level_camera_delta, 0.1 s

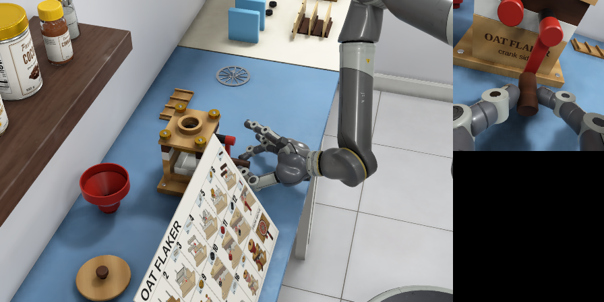R 39 1054 1113, -86 34 37, 29 -26 92, 15, tips 0 -21 174, 30 99 175, 0 17 177, -30 106 171. Base. Camera 1098, 0 67 74, 100 1 0

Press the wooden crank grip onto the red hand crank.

R507501498500500500485t500522490i500500500m500466483r500503498 B500500500
